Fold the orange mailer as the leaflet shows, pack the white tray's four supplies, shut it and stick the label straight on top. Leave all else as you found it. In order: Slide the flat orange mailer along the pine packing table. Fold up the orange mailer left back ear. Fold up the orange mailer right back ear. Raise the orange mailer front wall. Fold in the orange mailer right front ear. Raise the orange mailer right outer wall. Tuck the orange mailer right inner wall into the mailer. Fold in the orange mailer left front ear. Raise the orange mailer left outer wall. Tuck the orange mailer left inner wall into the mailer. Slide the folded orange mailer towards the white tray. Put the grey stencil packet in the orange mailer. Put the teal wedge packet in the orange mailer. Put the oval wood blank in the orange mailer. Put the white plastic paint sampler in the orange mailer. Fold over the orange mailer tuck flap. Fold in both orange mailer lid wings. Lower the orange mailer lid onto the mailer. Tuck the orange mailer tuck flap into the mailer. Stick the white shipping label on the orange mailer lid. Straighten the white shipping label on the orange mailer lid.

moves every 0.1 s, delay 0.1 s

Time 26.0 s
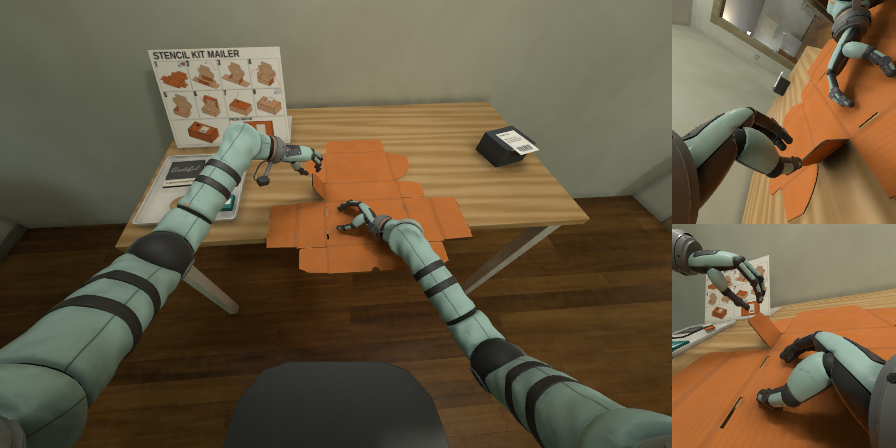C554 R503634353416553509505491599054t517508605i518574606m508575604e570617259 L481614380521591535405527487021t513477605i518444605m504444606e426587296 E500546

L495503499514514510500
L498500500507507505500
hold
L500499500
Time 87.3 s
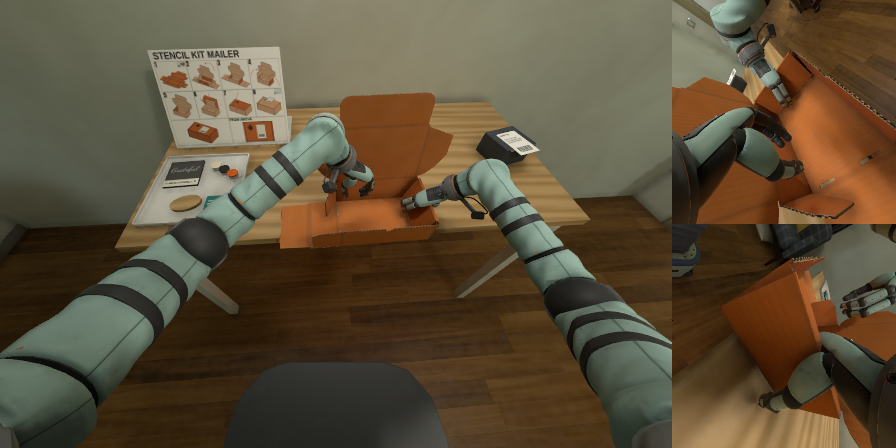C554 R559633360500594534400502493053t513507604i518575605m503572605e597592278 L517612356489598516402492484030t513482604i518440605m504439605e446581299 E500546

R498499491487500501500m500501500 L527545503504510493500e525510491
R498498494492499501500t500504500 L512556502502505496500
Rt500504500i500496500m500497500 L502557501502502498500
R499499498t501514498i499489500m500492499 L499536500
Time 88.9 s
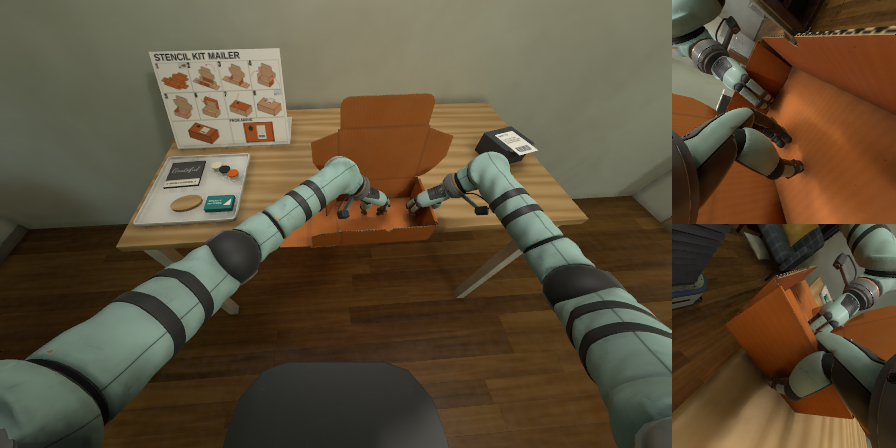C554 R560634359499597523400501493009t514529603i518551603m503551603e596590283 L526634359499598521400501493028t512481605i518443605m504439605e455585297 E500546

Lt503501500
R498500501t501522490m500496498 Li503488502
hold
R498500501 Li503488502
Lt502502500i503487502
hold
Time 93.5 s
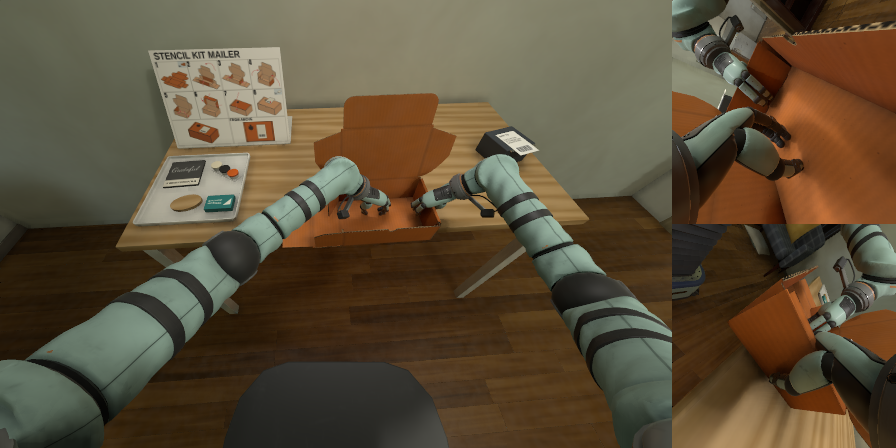C554 R563632358498596529400500493006t515533604i520552605m504552605e599591279 L526634359500598520400502493030t513480604i518437605m504439605e456586296 E500546

Li503493501
Li503494501
hold
Li502495502
Li502496502
R505496501
R506496501 L495515499
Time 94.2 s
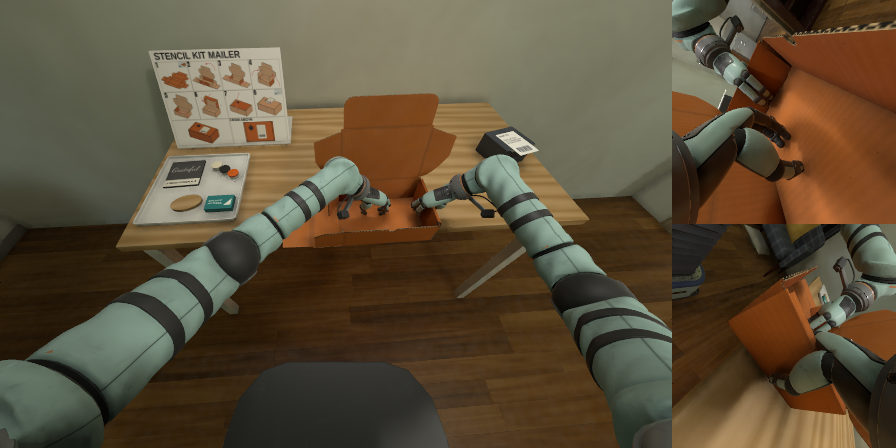C554 R563632358498596529400500493006t515533603i520552605m504552605e599591279 L527634359501598520400502493031t512482604i518437606m504439605e456586296 E500546

R507497501 Li502497501
R507497501t501521489i497483492m500489495 L495515499i502499501
R507498501 L495515500i502502501
R507498501 L495515500i502505500
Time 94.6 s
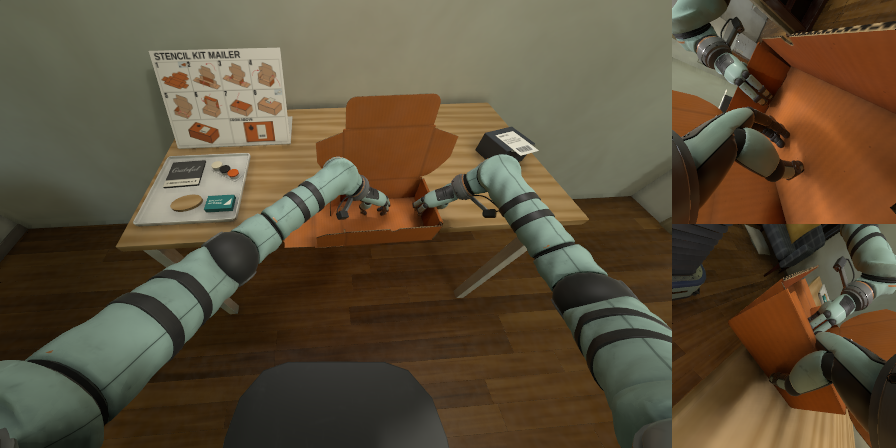C554 R565633359498596529400500493006t515534603i518552605m503552605e599591279 L526634359501598520400503493035t512482604i518431606m504439605e455586296 E500546

Li502508500
Lt501500500i502512499
Li501515499
Lt501500501i501517499
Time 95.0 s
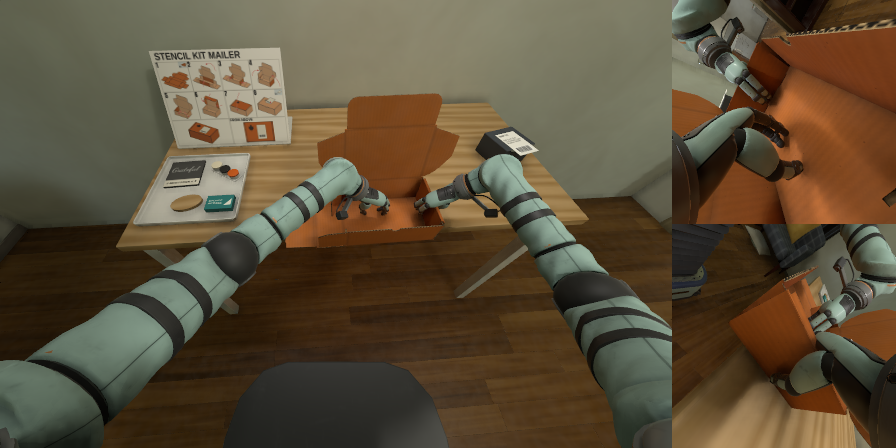C554 R565633359499596528400501493005t514534603i517552605m503552605e600590280 L526634359501598521400503493036t512482604i518429606m504439605e455586296 E500546

Lt501500501i501519499
Li501520498
Li501522497
Li501523496
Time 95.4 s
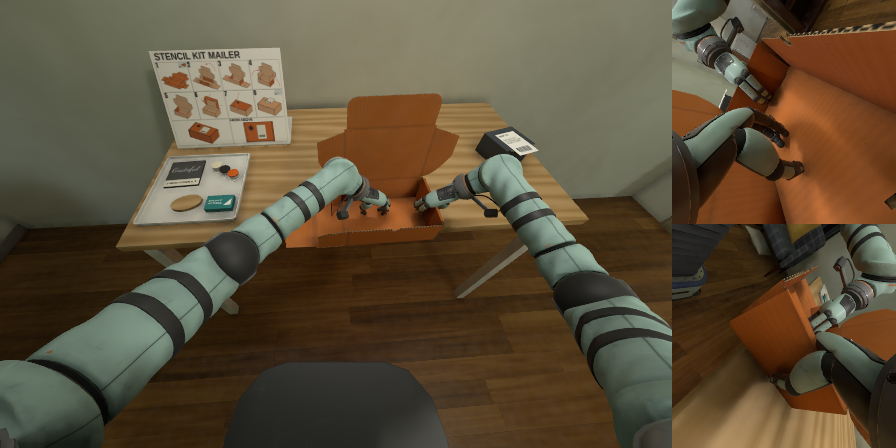C554 R565633359499596528400501493005t514534603i517552605m503552605e599590280 L526634359501598521400502493036t512483605i518430606m504439605e455586296 E500546

R504498501 Lt502499500i501525496
R504499501502500501500 Lt502498500i500526495
R505501500 Li500526495
R505503500503500500500 Li500527494
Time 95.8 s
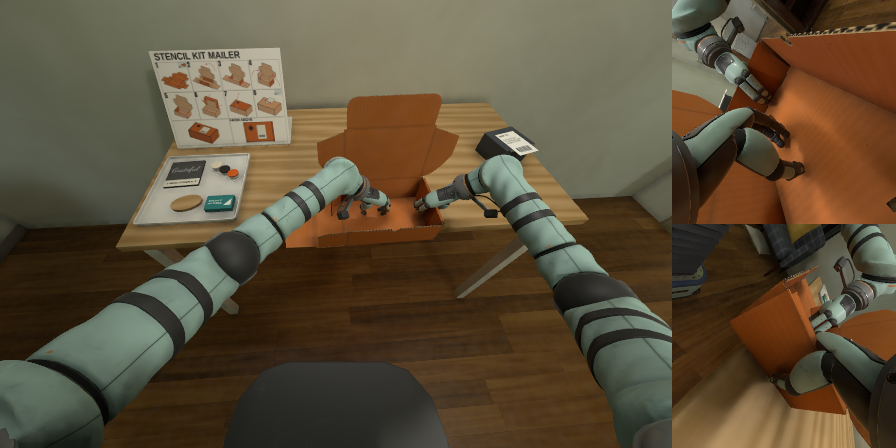C554 R565633359498596530400500493005t514534603i517552605m503552605e600591279 L526634359501598521400502493035t512484605i518434606m504439605e456586296 E500546

R506505500504499500500t501520490i500482492 Li500527493
R506507500505499501500 L493515500t503497499
R506509500507500502500 Li500499500
R506512499510500502500t502523488i500485494m501491497 Lt505504501i500484505
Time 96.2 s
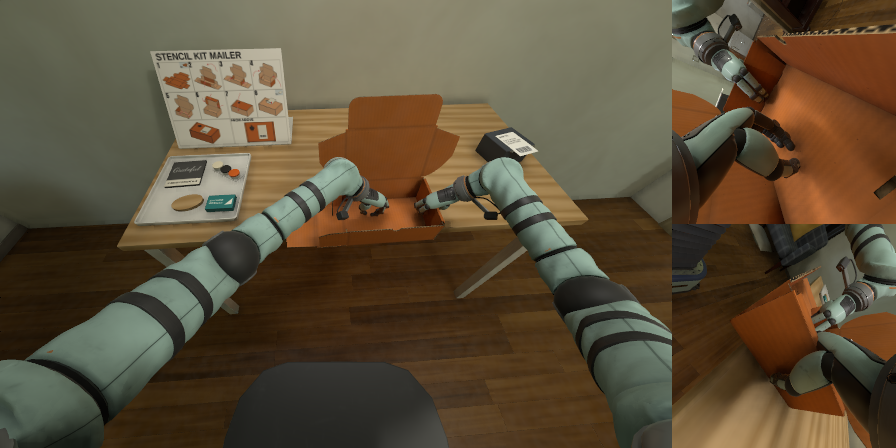C554 R566633360498594535400501493005t514533603i517551604m503551605e601592278 L526635359498598521400499493015t511477603i518459600m504439605e457586297 E500546

R506514499510499502500 Lt505506502i500482505
R507514499508498502500 Lt505507503i500485504m500501501
Lt506508503i500483504
Lt506510503i500482504
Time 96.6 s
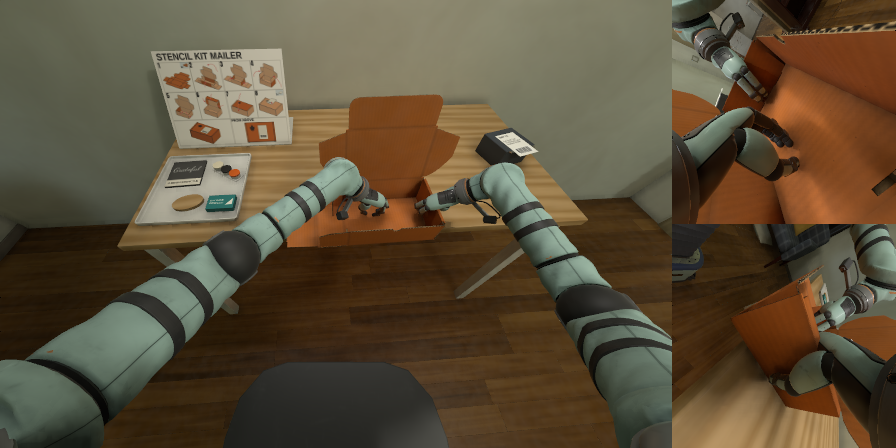C554 R566633360499592539400502494005t515533604i519551604m503551605e602594276 L526635359498598521400499493019t511476603i518450602m504439605e457586297 E500546

Lt506512503i500481504
Lt507513502i500480503
Lt507514502i500478503
R507514500505498502500 Lt507516502i500477503
R506511500501499501500 Lt507517502i501476503
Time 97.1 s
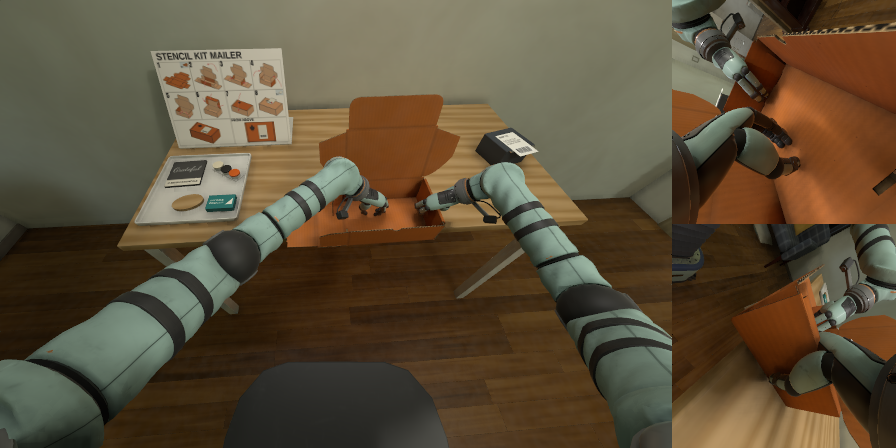C554 R567633360500592538400502494005t515533604i519551605m503551605e602593277 L526634359498598521400499493021t512476604i517446603m504440606e457586297 E500546

R506508501497499499500 Lt507517502i501475503
R505504502495499498500 Lt507517502i502475502
R504501502494500498500 Lt507516501i502474501
R503501502496501496500 Li502474501
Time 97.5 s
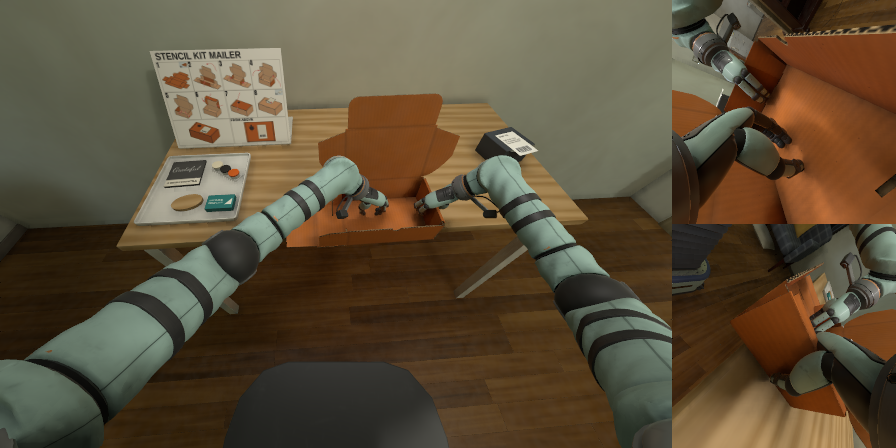C554 R566633359503596529400505494005t514534603i518552605m503552605e600590280 L525634359498598521400500493029t514482605i517442605m504440606e456586297 E500546

R503501501499502494500 Li502475501
R504501500500502494500 Lt505512500i503475500
R504501501500502493500
R504501501499502493500 Lt502505500
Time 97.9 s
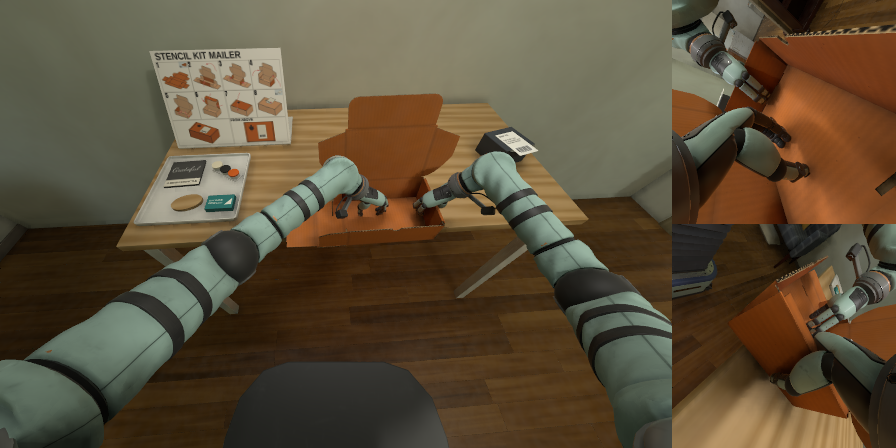C554 R566633359512595528401514497005t514534603i518552605m503552605e600589281 L525634359499598521400500493037t516489605i517439605m504440606e456586297 E500546

R505500501499502493500 Lt501503501
Lt500502501
Lt499501500i503478500
Rt502520489i498483492m501489495 Lt498499500
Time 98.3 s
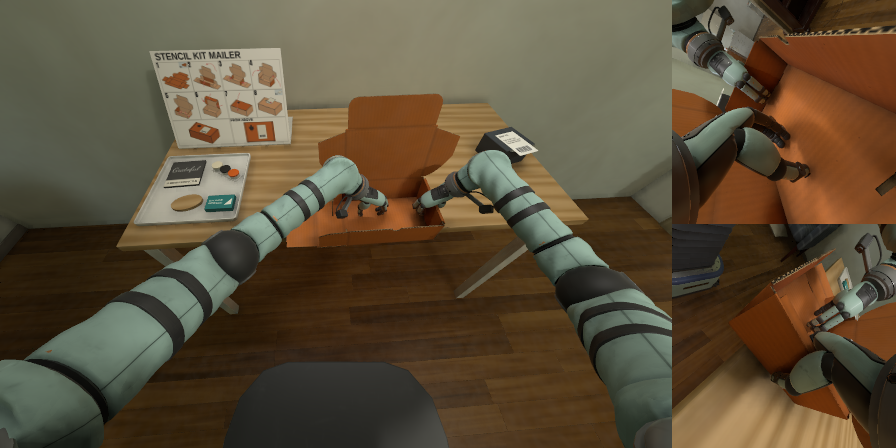C554 R566633359517595527402518498004t514536603i518552605m503553605e600588282 L525634359498598520400500493039t516489606i517436605m504440606e456586297 E500546

Lt498498500i503482500
Lt497496500i503483500
Lt496495499i503484500
R503500501 Lt496494499i503485500
R503502501502501498500 Lt496493499i504486501
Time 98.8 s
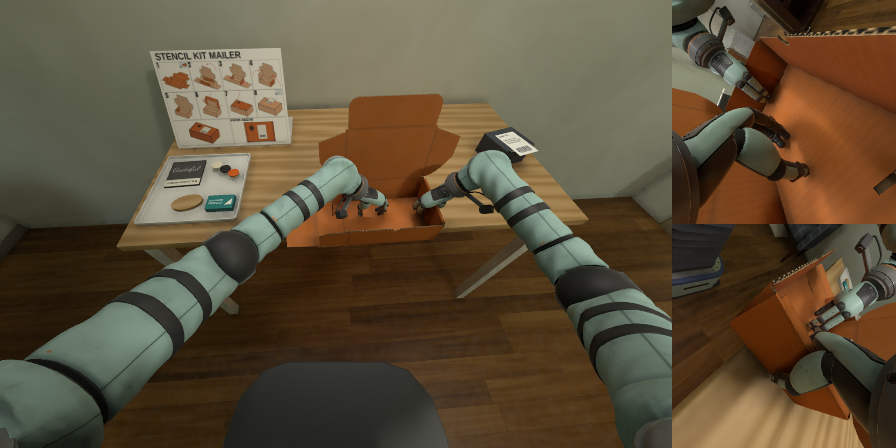C554 R567633359517595527402518497004t514536603i516552604m504553605e600588282 L525634359499598520400500493037t515487605i517435606m504440606e455586297 E500546

R503503501504501498500 Li504487501
R503505501505501499500 Lt500498500i504487501
R503507500505501499500 Li504488500
R503508500507501499500 Li504489500
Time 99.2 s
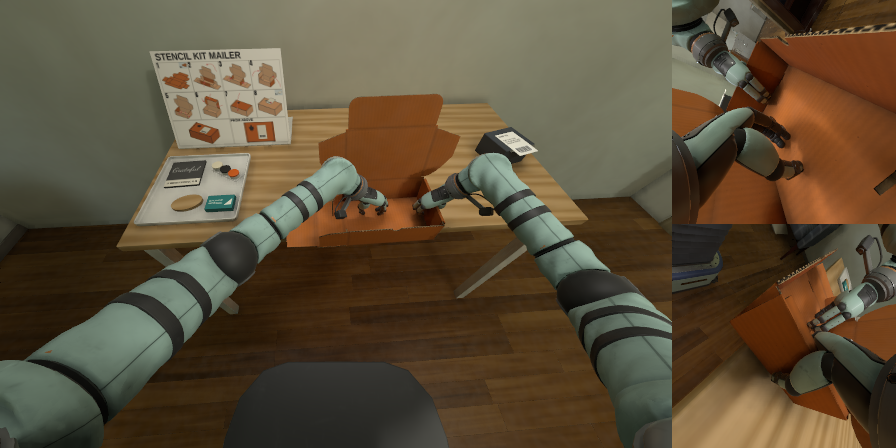C554 R567633359516594531402518498004t513535602i516552604m504552605e601590280 L525634359500598521400502493031t512482604i517436606m504440606e455586297 E500546

R503510500510501501500
R503511499511500502500 Li504490501
R503512500510500501500t503521489i501485495m500491497 Li504491501
R504512500507500500500 Lt501501500i504492501
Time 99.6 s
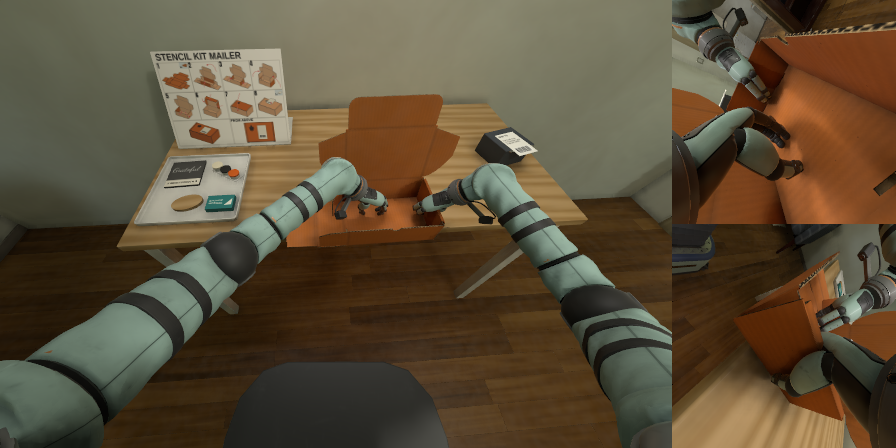C554 R566634359512590543401514500004t513534603i516550603m504551604e603594274 L525634359500598521400502493031t512481605i518435606m504440606e455586297 E500546

Li504493501
Li504494501
Li504495501
hold
Lt501501500i504496502
Li503497502
R505512500504499502500
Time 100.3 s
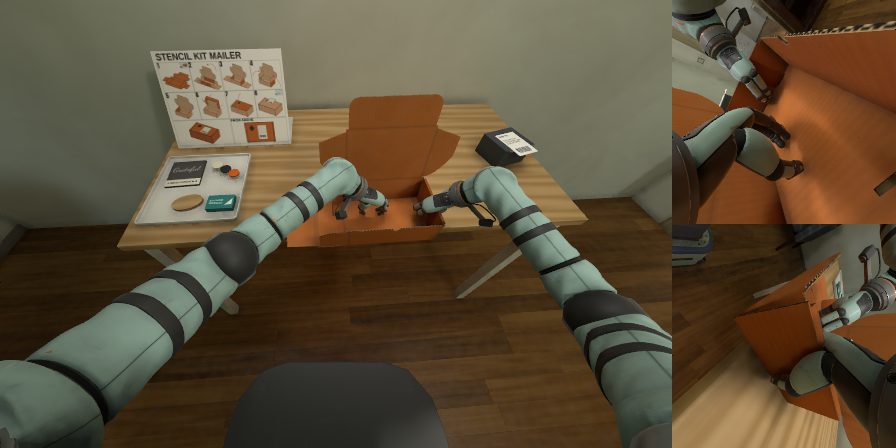C554 R566633359512589544401514500004t513534603i518550604m504551605e603594274 L526634359501598521400502493032t513482604i518436606m504440606e456586297 E500546

R505512500504498505500 L499515500i503498501
R506512500504497506500
R507512501504496506500 Li504499500
R507512501504495507500
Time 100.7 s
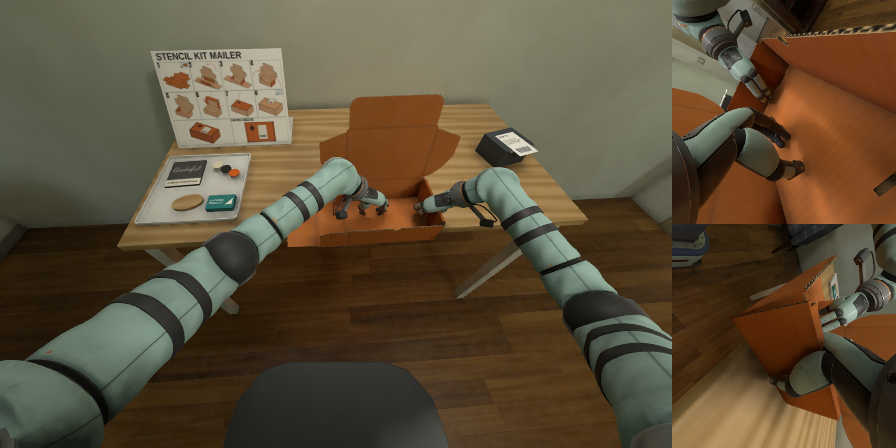C554 R567633359508590544400509499004t513532603i518548604m504550604e604594274 L526634359501598521400503493032t513483604i518436606m504440606e456586297 E500546

R508512501504495508500 Li503501500
Li503502500
R507512500503496506500 Lt499500500i502504500
Li501505500
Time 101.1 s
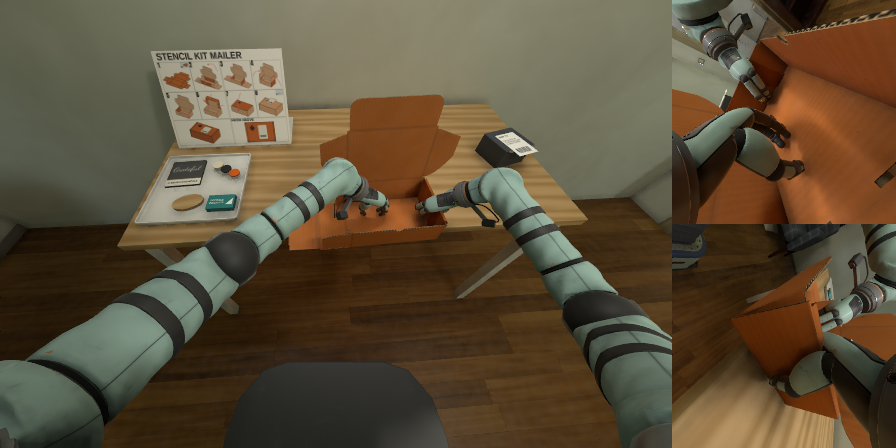C554 R567633360504590544400506497004t513531603i518547603m504549604e604594274 L526634359501598521400502493033t513482604i519434606m504440606e456586297 E500546

Li501507500
Li500508500
Li500509500
Li500510500
R504509501498496505500 Li500511500
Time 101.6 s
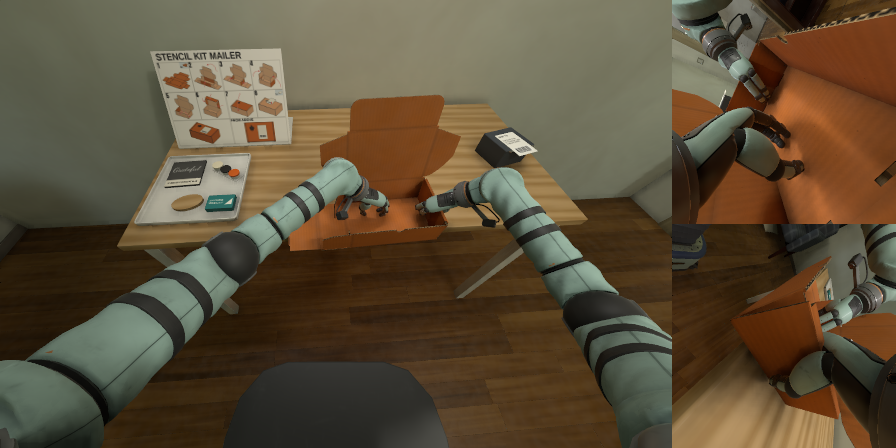C554 R567633360504590544400506497004t513531604i518547603m504548604e603594274 L526634359501598520400502493033t513482604i519434606m504440606e456586297 E500546

R503506502492495504500 Li499512499
R502502503489495504500 Li499512499
R501500503489495505500 Li499512499
R501499502492495508500 Li499511499
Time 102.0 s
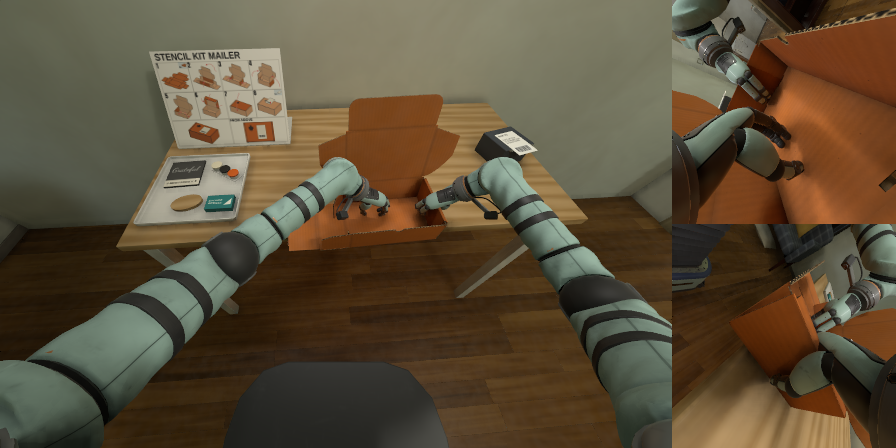C554 R566633359500596529400503492004t513533603i518549604m504550604e600589281 L526634358501598520400502493031t512483604i518438605m504440606e455586297 E500546

R500500501495496511500 Li499511499
R501503501500497509500
R501507500505498505500
R501510499507499503500
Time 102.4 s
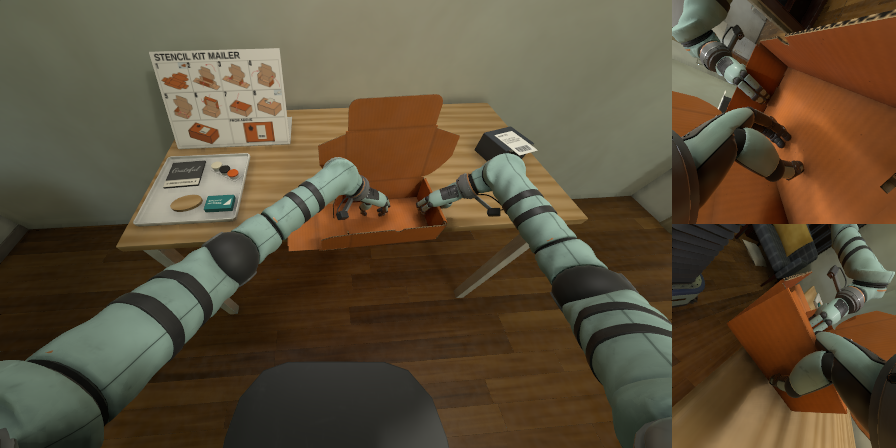C554 R566633360490595529401494489004t514532603i518548604m504549604e599590282 L526634359501598520400502494031t512483604i518438606m504440606e455586297 E500546

R502513499507499503500 Li500512498
R502514499
Li500513498
Li500514497
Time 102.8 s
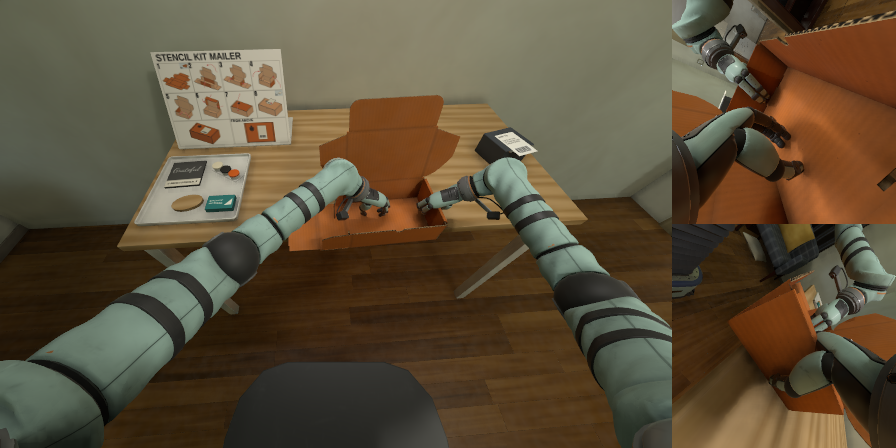C554 R567633360491595531401494489004t514531604i518548604m504548604e600590281 L526634359501598520400502493032t512483604i518437606m504440606e456586297 E500546

Li499515497
hold
Li499516497
Rt502520491i499492496m500496498 Lt501499500
Rt500507498i500497499m500499499 Li500516497
Rt500499500i500501500m500501500 Li500517497
Rt500499500m500501500
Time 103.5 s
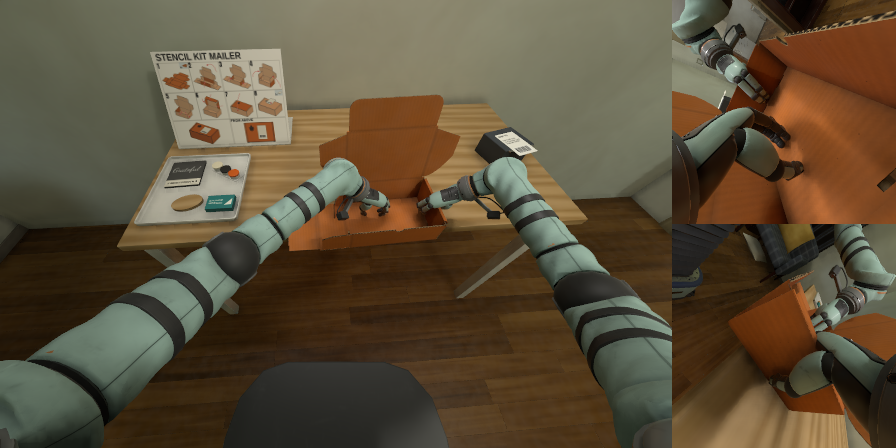C554 R567633360491595531401494489005t514530604i517548604m504549604e600590281 L526634359501598520400502494032t512483604i517437605m504440606e456586297 E500546

R502514500t500499499i500502500m500502500 Li500518497
R502514500504498502500t500499500i500502500m500503500
Rt500494499i500506500m500506500 Lt502498500
Rt499487500i500513501m500511501 Lt501499500i500518496
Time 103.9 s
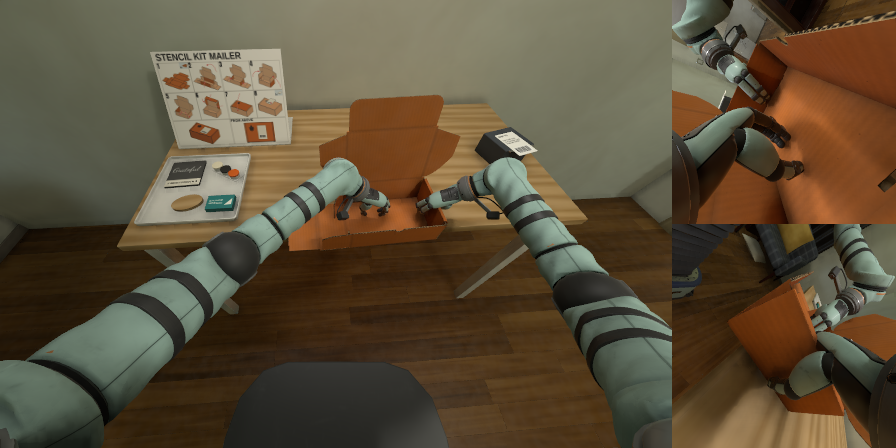C554 R566633360490594532401493488011t514527604i518550604m504551604e599591281 L526634359501598520400502493031t513482604i518438606m504440606e456586297 E500546

Rt499486500i500511501 Li500518496
Rt499492501m500507501 Li500519496
hold
hold
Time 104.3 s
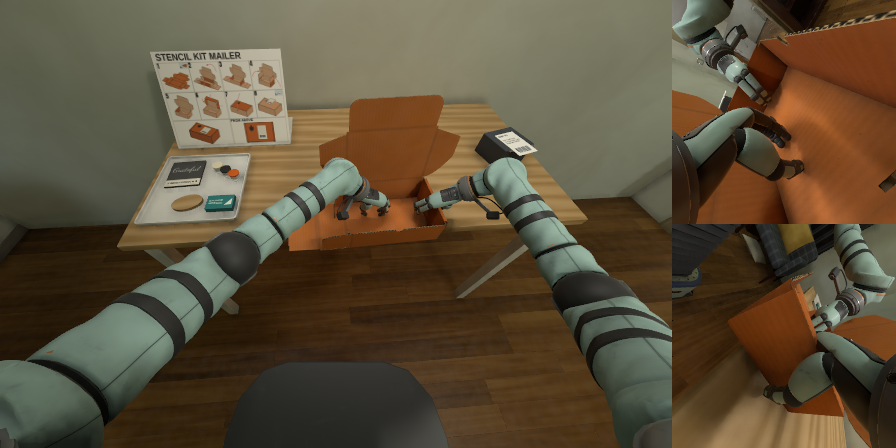C554 R566633360489594532401493488034t513515604i518562605m504562605e599591281 L526634359501598521400502493030t513482604i518438606m504440606e456586297 E500546

Rt500501500 Li499519495
Lt499500500
hold
hold
Lt500506502i501491503
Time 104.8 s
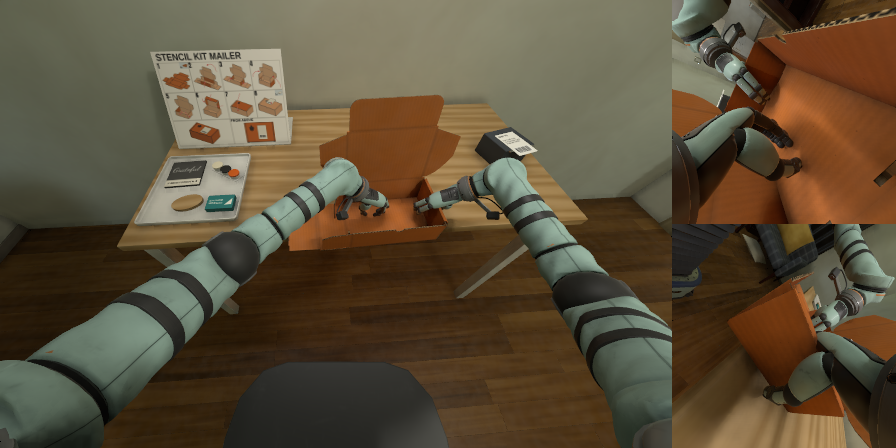C554 R566633360489594532401493488034t513516604i518562605m504562605e600591281 L526635359498598520400500493017t513477603i517456601m504440605e456586297 E500546

R503513500 Lt499507502i501485504
Lt499508503i501485504
Lt499510503i500486503
Lt499511503i500485503
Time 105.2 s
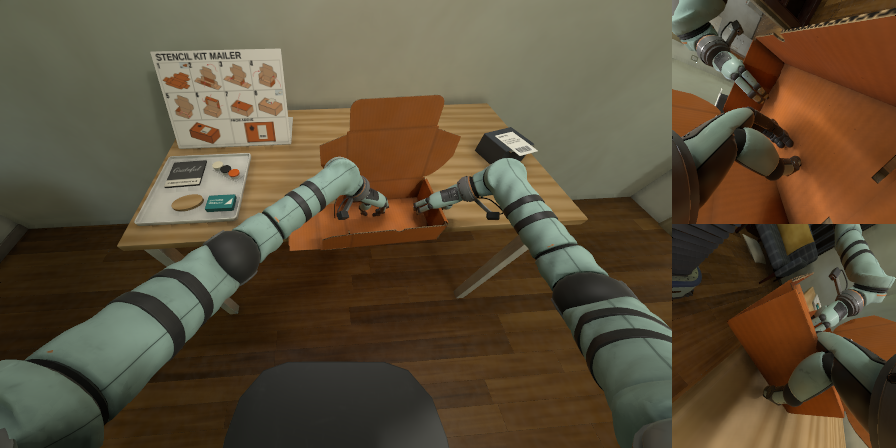C554 R566633360489594532401493488034t513516604i518562605m504562605e600591281 L525635359497598521400499493019t513476603i518450603m504440605e456586297 E500546

Lt499513502i500484503
R503514500 Lt498514502i500484503
R502515500 Lt498515501i501484502
R502516500 Lt498516501i501483502
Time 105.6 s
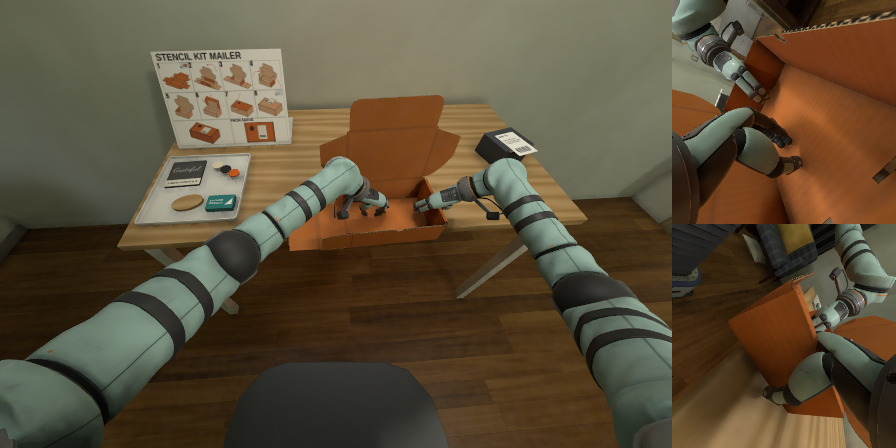C554 R566633360489594532401493488034t513516604i518562605m504562605e600591281 L526634359497598521400499493021t514477604i517446604m504440606e456586298 E500546

R502517500 Lt498517501i501482502
Lt499516501i501481502
Lt500514501i502480502
Li502480502
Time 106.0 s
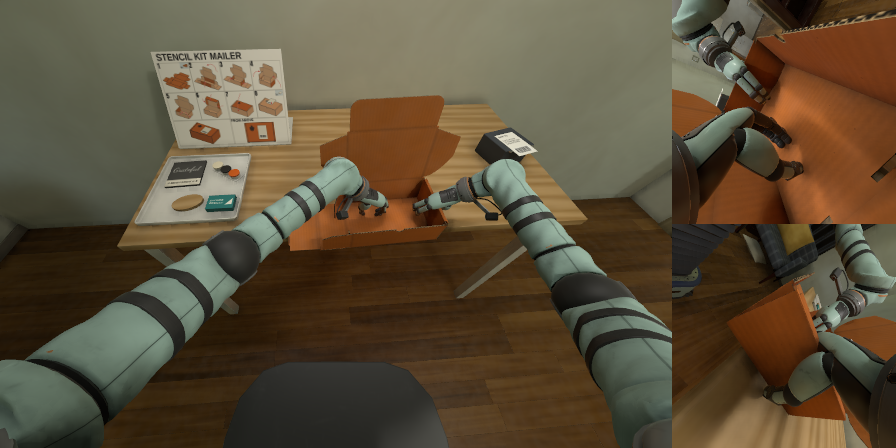C554 R566633360489594532401493488034t513516604i518562605m504562605e600591281 L525634359498598521400499493032t511486605i517444604m504440606e456586298 E500546

Lt502507500i502479502
R504515501 Lt502504500i502479502
R504510501502500500500 Lt503501500i502478502
R504504502501500498500 Lt503498500i502477502
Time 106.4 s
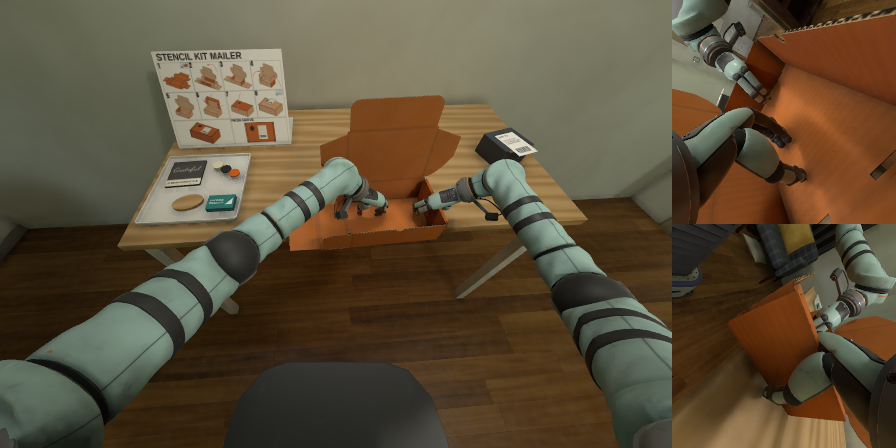C554 R566633360490594532401493488034t513516604i518562605m504562605e600591281 L525634359499598521400500493037t511491605i518443604m504440606e456586298 E500546

R503498503501501498500 Lt503496500
R502494503501501498500 Lt503494500i502475502
R501495502 Lt503492500
Lt503490500i501474502
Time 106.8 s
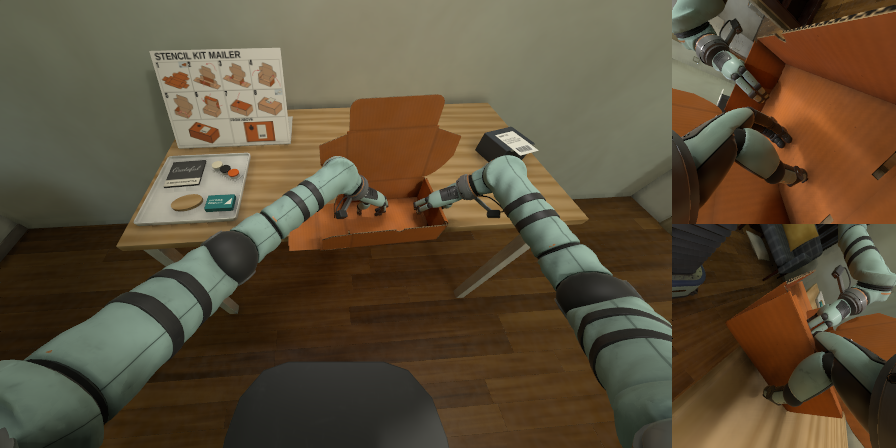C554 R566631359494595532401497489034t513516604i518562605m504562605e601590280 L525634359499598520400500493036t512490605i518444604m504440606e455586297 E500546

R501500501 Lt503491499i501473501
Lt502492499i501472501
Lt502493499i500472500
R501501502499500500500 Lt501495499i500471500
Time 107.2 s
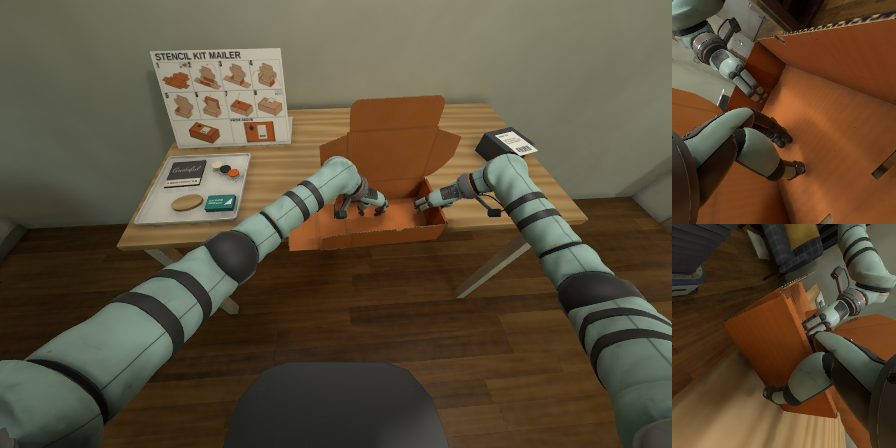C554 R566631359494594533401497489034t513516604i518562605m504562605e601590280 L525634359499598520400500494027t514482604i518444605m504440606e455586297 E500546

Lt499500500i500470500
Li501469499
Lt498503500i501468499
Li501467499
R502502502 Li501467499
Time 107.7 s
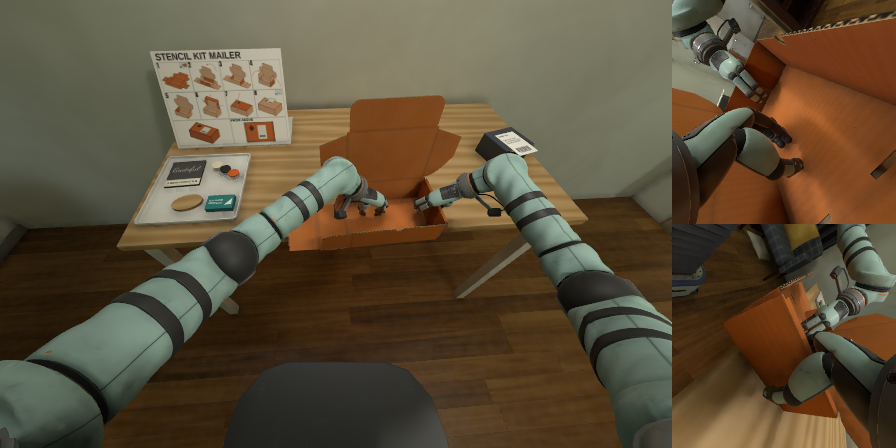C554 R566631360494595532401497489034t513516604i518562605m504562605e601590280 L525634359499598520400501494027t513481604i518443605m504440606e455586297 E500546

R503503503
R502503503 Li501467498
hold
Li501466498
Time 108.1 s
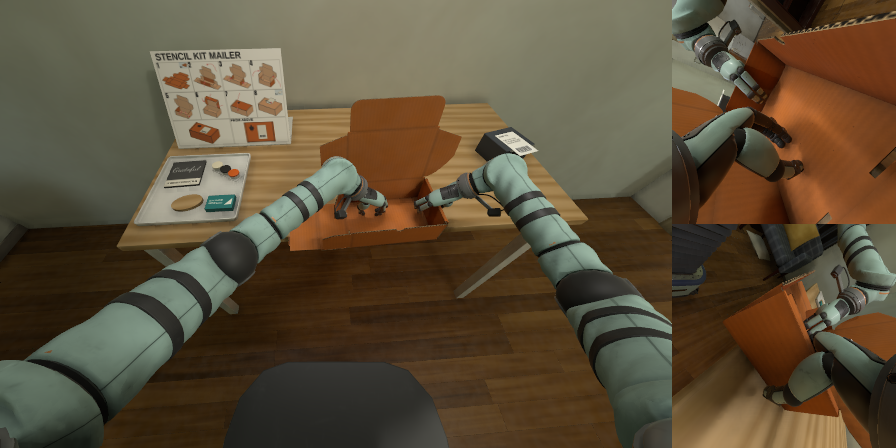C554 R566631360494595532401497489034t513516604i518562605m504562605e600590281 L525634359500598520400501494030t513482604i517437605m504440606e455586297 E500546

R502501502
Li502480498
R501500501t500498500i500503500m500503500 L500512500t500506501i503478496m500494500
R502495501t500491500i500509500m500509500 L497491498t501513501i503488496m500489500
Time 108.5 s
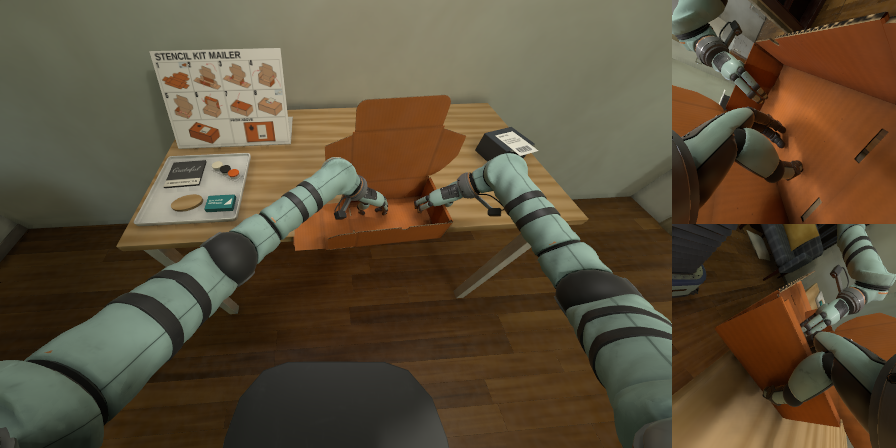C554 R567631360494595532401497489034t513516604i518562605m504563605e600589281 L525634359498598520400500493045t511483604i518412604m504439606e455586297 E500546

R502486501t500484500i500513501m500513500 L491467496t502520501i500505501m500484500
R500465498497500498500t500487500i500511500 L490451493500494499500t501521499i499507502m500481499
R496448494493500497500t500494500i500506500 L489451491500487497500t500518498i499502502m500481499e477493506
R480454493492501496500 L489459489500479496500m500486499e477495504
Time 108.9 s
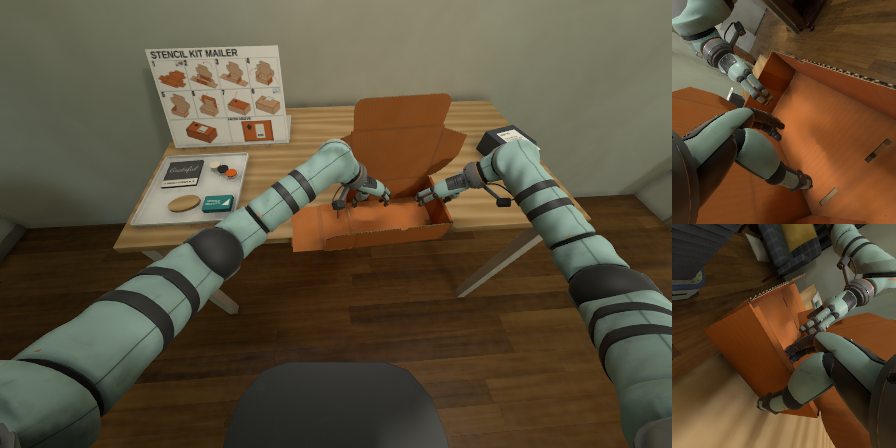C554 R566618358496596527401499489060t513502604i518575605m504575605e603582280 L521618355497598520401500483076t513505604i518414604m504418605e444585297 E500546

R462470495492501496500 L488469488499472495500t500506499i500497500m500492500e480502499
R451489496494500497500 L484482486499469495500i500499500e482512493
R448506496 L479492482499469495500
R464527498 L477497478499469494500
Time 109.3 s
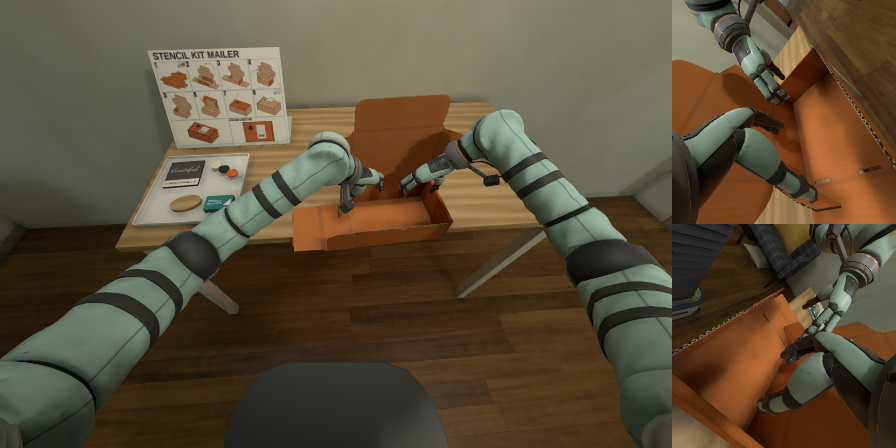C554 R547612356501598519401502490060t513503605i518575605m504575605e597580287 L514609349496598517419507442081t512511603i518411604m504410605e436589294 E500546

R484546501 L477498477499469495500
R495556501 L478499477499469495500
R499556502 L478500477499469495500
R501537501 L477500477499469496500
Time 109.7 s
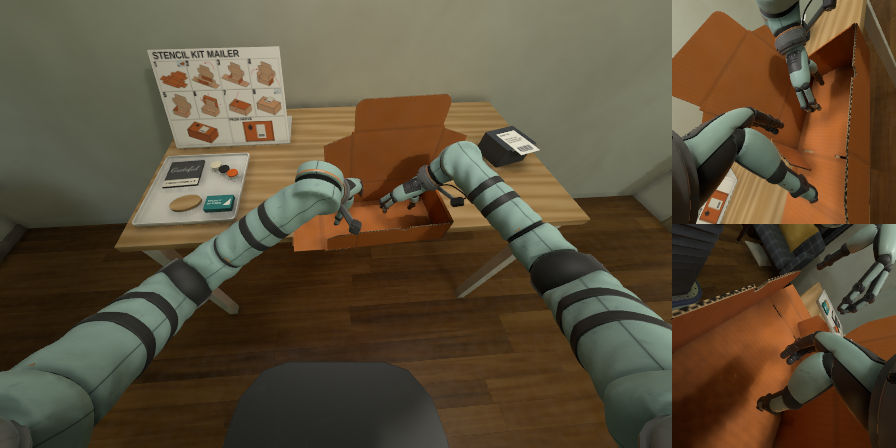C554 R542634358499598519401501490060t513503605i517575605m504575605e589589287 L504608340498599515455512411081t513511603i518411604m504410605e433600286 E500546

R502517498 L477502478499469496500e507519481
L481512484498469496500e503512488
L487523490498470496500e504511488
Ri504500501 L493537495499479497500e498510488
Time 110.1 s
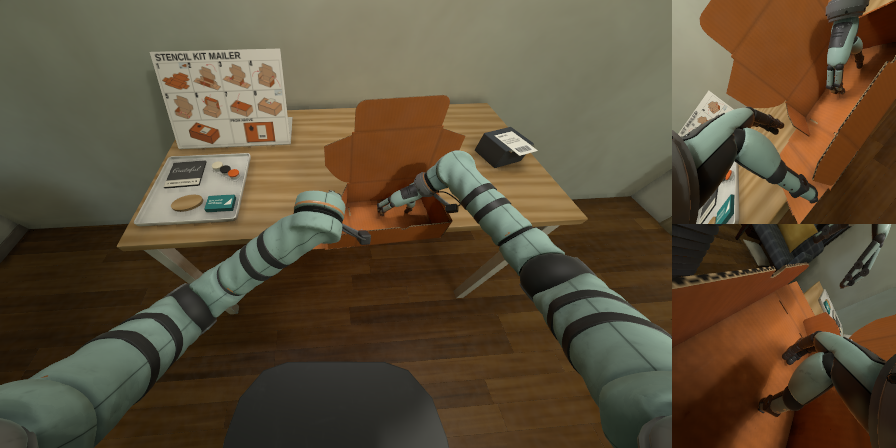C554 R543634360498598520401500490061t511502604i515575604m504575605e589590288 L496613333499599512501512401081t513511603i518411604m504410605e435607280 E500546

Rt502501500 L498546501499490499500e490506492
Rt503501500 L499533516e491496505
Ri504500502 L498512531e495486517
Rt503502501 L500501537e500482521
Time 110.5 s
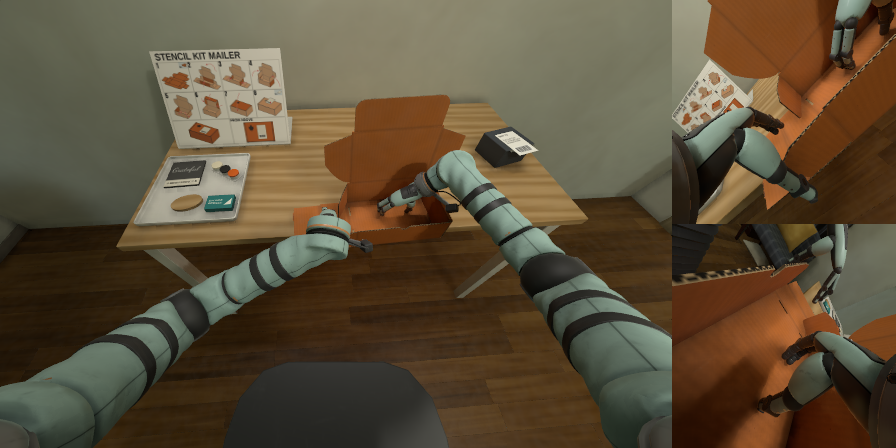C554 R543634359497598520401499490061t512502604i516575605m504575605e589590288 L495627339499599512510512401081t513511603i518411604m504410605e432605282 E500546

Ri504501502 L504499537e505482520
Ri505501501 L524499528e523484518
Rt503502500 L546499518e542485515
Rt502501500i504503500 L554499508e548486510
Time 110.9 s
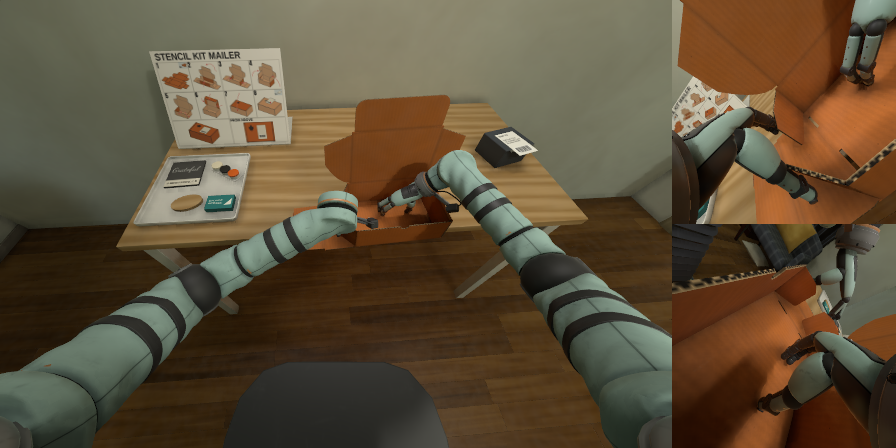C554 R543634360497598519401499490060t512502605i516575606m504575605e589590288 L506627351499599511510511401081t512511603i518411604m504410605e443598290 E500546

Rt501506500i502499500m500498500 L551499501e544487505
Rt501511500i501495500m500497500 L535498494t502499500e529494500
Rt501510500 L518498489e513501496
Rt501507501i502495501m500499500 L507499492t503501500
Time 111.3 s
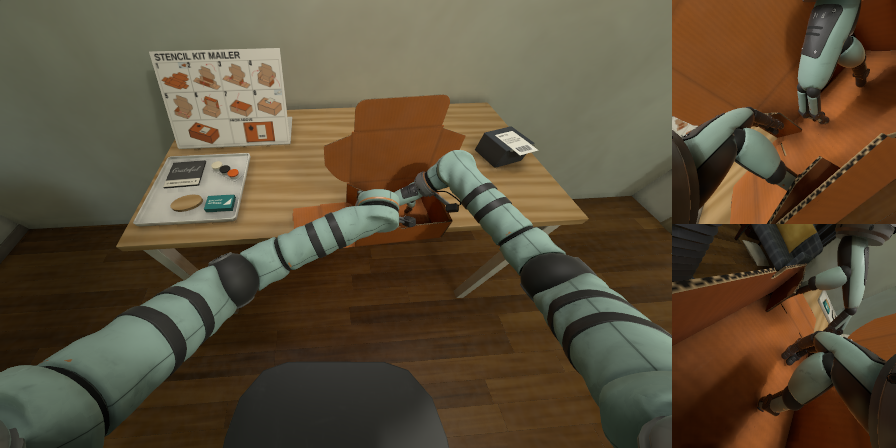C554 R543634359498598519401500490059t512503604i515576605m504573605e588590288 L520626348499599512510512401081t512508604i517411604m504410605e455595290 E500546

Rt501505501i502496501m500501500 L501499500
Rt501504500i502497501 L499500516t503505499i501499500
Rt501503500i502498501 L497500531500500500500t503505498
Rm500501500 L497500525
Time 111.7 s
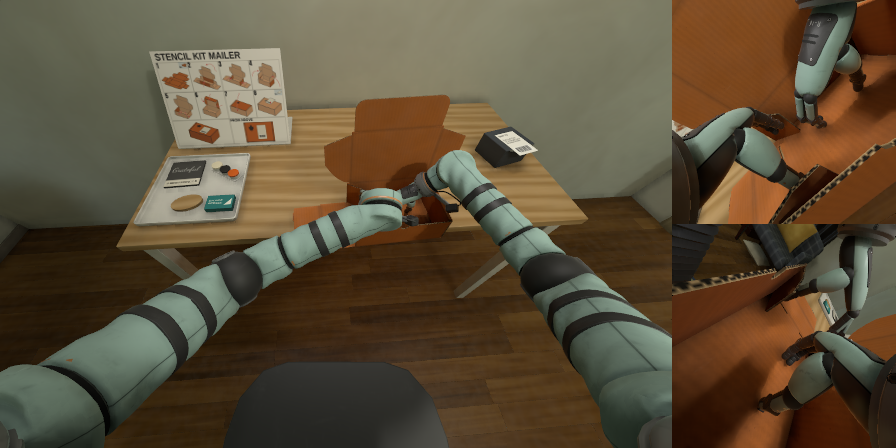C554 R543634359497598520401499490059t511503604i515576605m504574605e589590288 L521626354499599512510512401081t514510603i518412605m504410605e457591293 E500546

Rt501502500i502499501 L499500511t501502499i500498499
Rm500501500 L499499503
Li500499500
L499500501t499497502i500501501m500501500
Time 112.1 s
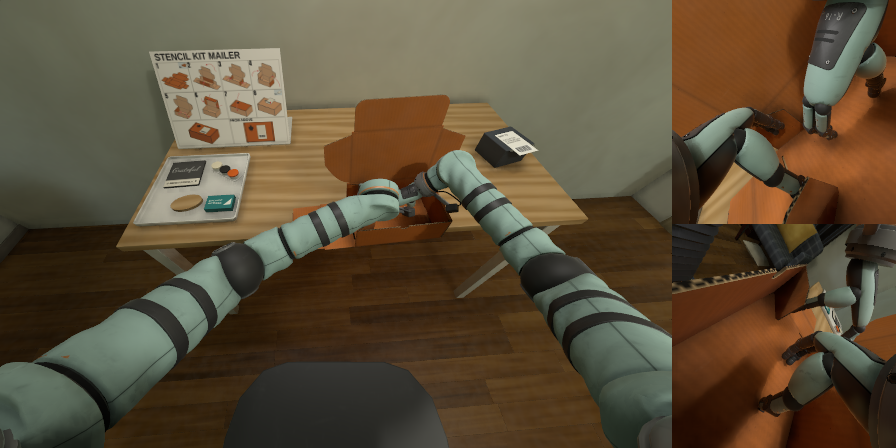C554 R543634359497598520401499490060t511503604i515576605m504575605e589590288 L520626357499599512510512401081t515512603i518413605m504411605e457590294 E500546

Rt501501501 L486500494t498489503i500506501m500506500
L467500484t498489502i500512501m500512500e464520492
L450497484498507500500m500512500e444518493
L441493490495516500500m500505500e431507495
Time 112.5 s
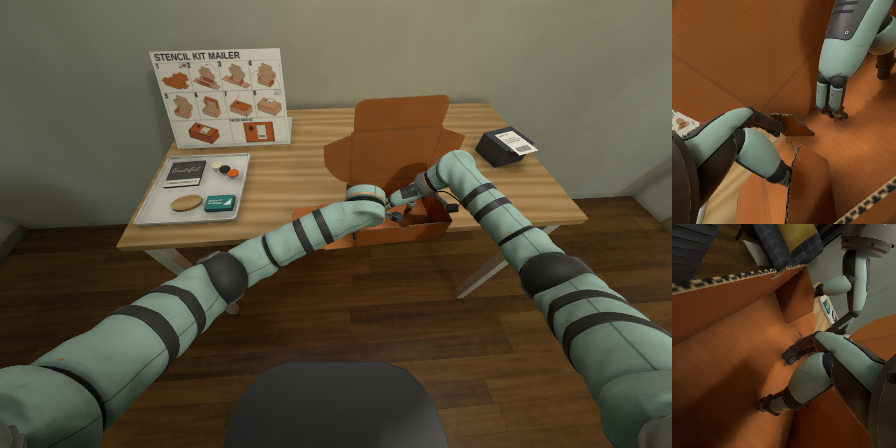C554 R543634359498598520401500490060t511503605i515575605m504575605e588590288 L507625352500599511506511401066t513501605i518424607m504421605e442596291 E500546

Rt501502500 L453494485496523508500t500497500i500499499m500503500e442498497
Rt502505500i503497501m500499500 L474499474500526519500t500497500i500500499e464495498
Rt501507500i502497501 L486501468503527525500t500493501i499503500m500503500
Rt501506500 L489501467504527526500t500501500i500499500m500501500
